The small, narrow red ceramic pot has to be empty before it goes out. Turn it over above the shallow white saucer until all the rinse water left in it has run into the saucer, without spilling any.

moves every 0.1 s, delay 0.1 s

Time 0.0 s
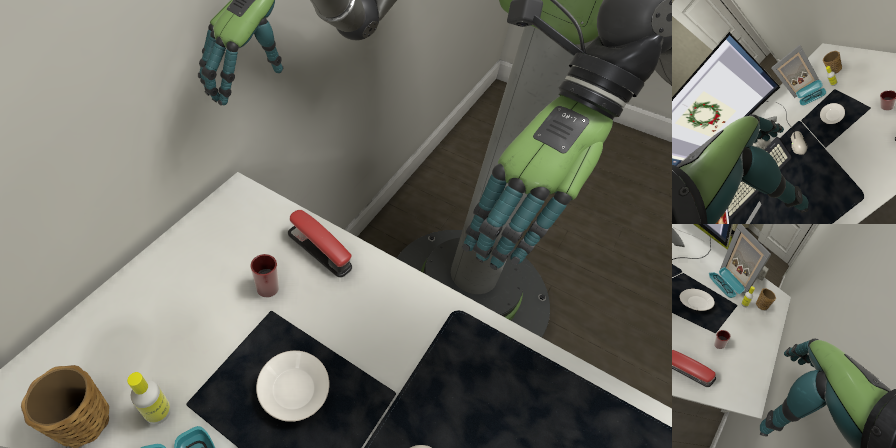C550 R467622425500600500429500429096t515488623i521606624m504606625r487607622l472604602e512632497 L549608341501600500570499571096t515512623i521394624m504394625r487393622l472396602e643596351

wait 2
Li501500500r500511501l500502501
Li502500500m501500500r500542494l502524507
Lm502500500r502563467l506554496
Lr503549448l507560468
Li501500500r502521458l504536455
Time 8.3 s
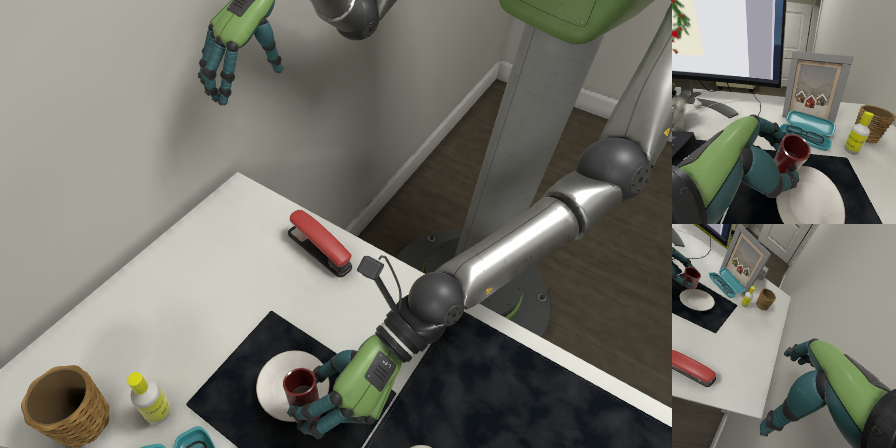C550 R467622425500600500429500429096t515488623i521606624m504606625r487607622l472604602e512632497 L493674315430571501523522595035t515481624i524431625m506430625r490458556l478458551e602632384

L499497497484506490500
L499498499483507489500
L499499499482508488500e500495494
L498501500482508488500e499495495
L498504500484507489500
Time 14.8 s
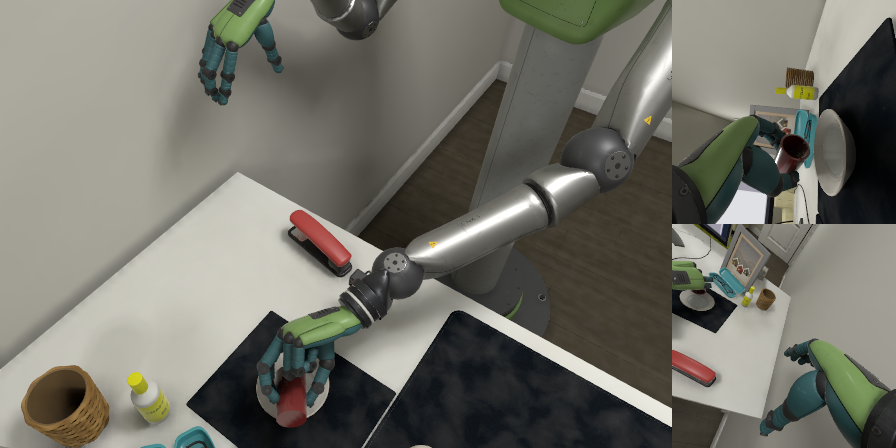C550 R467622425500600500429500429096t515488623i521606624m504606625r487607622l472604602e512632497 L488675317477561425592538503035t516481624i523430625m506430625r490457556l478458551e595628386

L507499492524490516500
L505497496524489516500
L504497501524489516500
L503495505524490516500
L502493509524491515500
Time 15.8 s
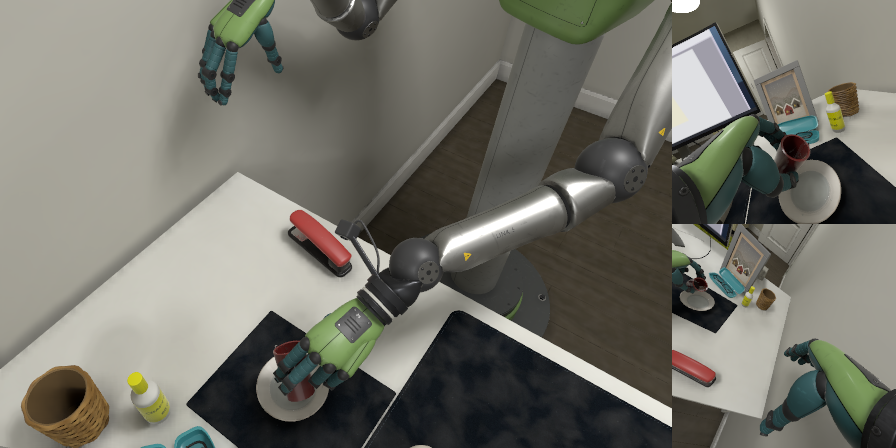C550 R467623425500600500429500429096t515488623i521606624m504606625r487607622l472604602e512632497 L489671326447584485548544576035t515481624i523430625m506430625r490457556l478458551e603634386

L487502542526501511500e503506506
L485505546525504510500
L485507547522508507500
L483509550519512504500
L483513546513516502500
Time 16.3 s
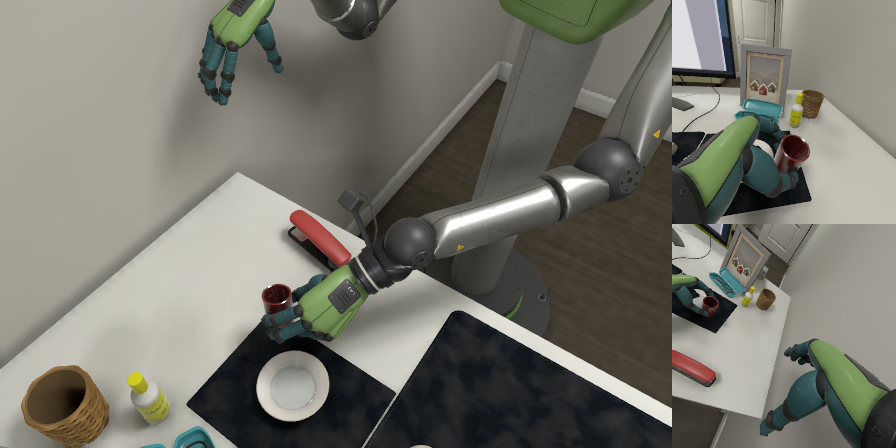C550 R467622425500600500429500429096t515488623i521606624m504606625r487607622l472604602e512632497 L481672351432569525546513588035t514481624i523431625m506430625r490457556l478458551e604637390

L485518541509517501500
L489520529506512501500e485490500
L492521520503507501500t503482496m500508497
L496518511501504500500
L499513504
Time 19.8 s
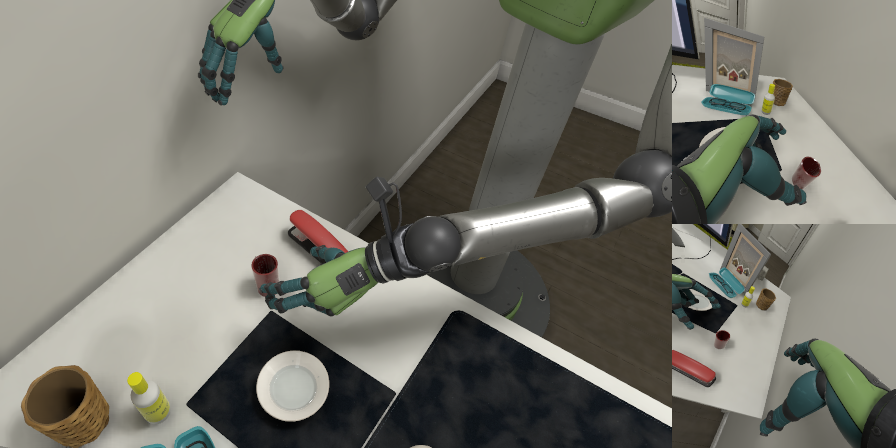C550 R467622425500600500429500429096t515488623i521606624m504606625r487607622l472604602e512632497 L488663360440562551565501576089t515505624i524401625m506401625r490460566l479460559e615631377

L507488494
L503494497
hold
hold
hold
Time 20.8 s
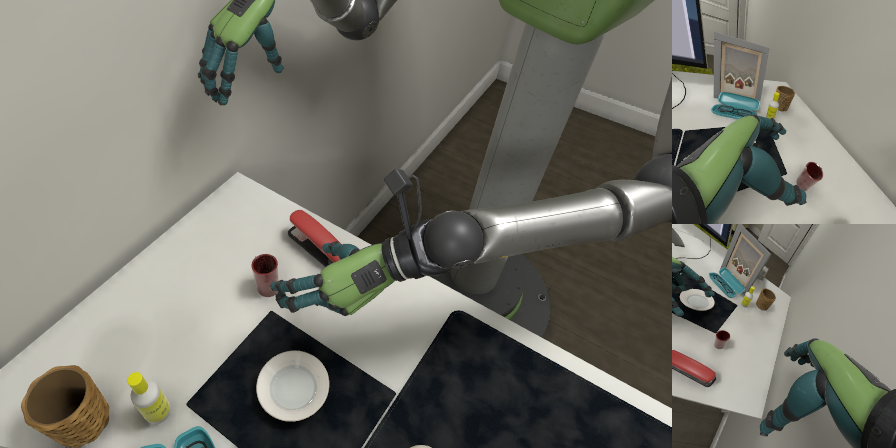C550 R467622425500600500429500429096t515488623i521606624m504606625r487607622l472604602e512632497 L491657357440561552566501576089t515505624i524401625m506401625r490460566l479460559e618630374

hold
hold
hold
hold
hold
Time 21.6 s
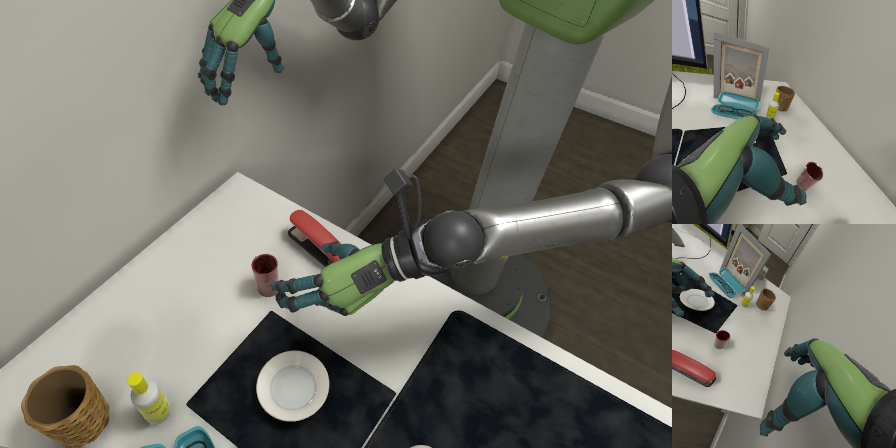C550 R467622425500600500429500429096t515488623i521606624m504606625r487607622l472604602e512632497 L491657357440561552566501575089t515505624i524401625m506401625r490460566l479460559e618630374

done
